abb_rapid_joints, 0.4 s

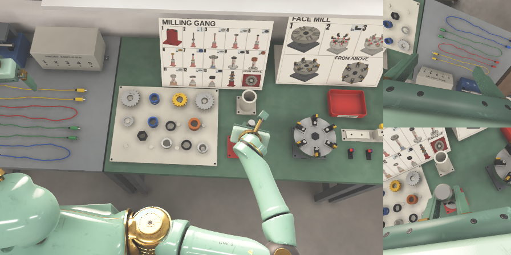R joints 74 112 -76 123 82 -55 -124, 387 -549 233, 60 -18 -78, -30 -96 0, 27. L joints 136 28 -109 85 163 -116 91, 482 155 415, 0 0 -100, 0 100 0, 110. Torso joints 356. Base. Camera 11 -350 1301, 34 0 -94, -5 -100 -1
T_ROB_R: MoveAbsJ [73.5,111.7,-76.5,123.5,82.0,-54.7,-123.8], vmax, fine, tool0;
T_ROB_R: g_MoveTo 26.7;
T_ROB_L: MoveAbsJ [135.7,28.4,-109.3,84.8,162.8,-116.4,90.8], vmax, fine, tool0;
T_ROB_L: g_MoveTo 110.0;
Set_torso [355.8];
Set_base [0.0,0.0,0.0];

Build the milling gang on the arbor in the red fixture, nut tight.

T_ROB_R: MoveAbsJ [73.4,111.7,-75.7,123.1,83.7,-55.1,-124.5], vmax, fine, tool0;
T_ROB_R: g_MoveTo 49.7;
T_ROB_L: MoveAbsJ [135.7,28.3,-109.3,84.7,162.8,-116.4,90.8], vmax, fine, tool0;
